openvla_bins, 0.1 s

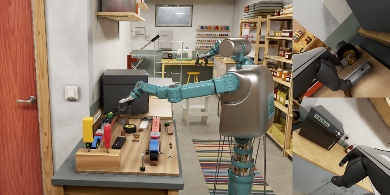R 426 -233 2433, -18 95 26, -94 -25 25, 21, tips 15 22 125, 15 72 126, 6 44 74. L -147 110 2041, -9 97 22, 99 10 -4, 25, tips 15 -19 124, 15 -74 126, 6 -43 74. Base. Camera 1495, 1 -98 -21

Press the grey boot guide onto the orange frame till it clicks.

128 128 128 128 128 128 57 128 128 128 128 128 128 128 128 128 128 130 129 128 128 128 65 128 128 128 128 128 128 128 128 128 128 128 128
